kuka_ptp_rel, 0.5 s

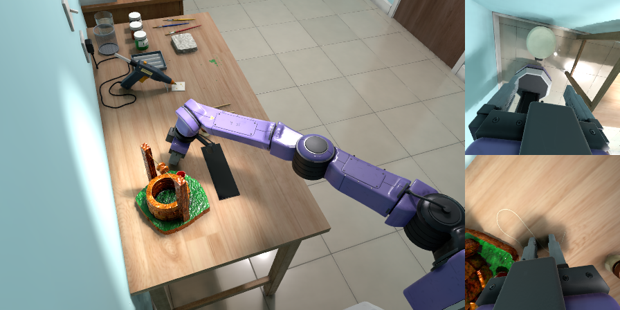R joints 83 63 95 24 69 82 148, 523 -758 16, 26 -16 -95, -52 -86 0, 26. L joints 141 -9 45 70 6 -91 73, 499 -54 192, 0 0 -100, 0 -100 0, 94. Torso joints 582. Camera 616 -86 881, -25 -57 -79, -94 33 5

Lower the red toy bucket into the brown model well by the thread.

R: PTP_REL {A1 -0.01, A2 -0.17, A3 0.01, A4 -0.30, A5 0.05, A6 -0.01, A7 -0.16}
R: GRIP(0.0)
